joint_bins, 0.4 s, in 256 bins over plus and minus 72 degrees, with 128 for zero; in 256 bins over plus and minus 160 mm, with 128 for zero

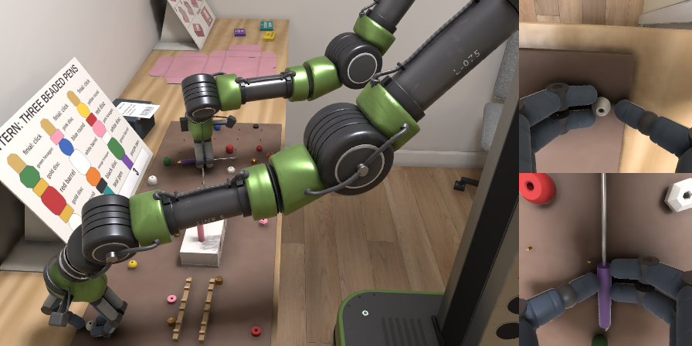R joints -19 27 63 -43 -92 -88, 622 -121 15, 1 -5 -100, -28 96 -5, 7, tips 0 -13 129, 12 12 131, -12 10 130. L joints 15 38 44 18 -43 153, 733 377 13, 2 0 -100, 100 -5 2, 15, tips 0 16 130, 12 -16 131, -12 -15 130. Torso joints 650. Base. Camera 423 858 666, 5 -82 -57, -100 -6 0

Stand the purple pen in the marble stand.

140 130 147 168 109 136 0 128 127 129 128 129 129 128 129 129 128 128 128 128 128 128 2 128 125 128 128 132 128 128 132 128 128 128 128 128
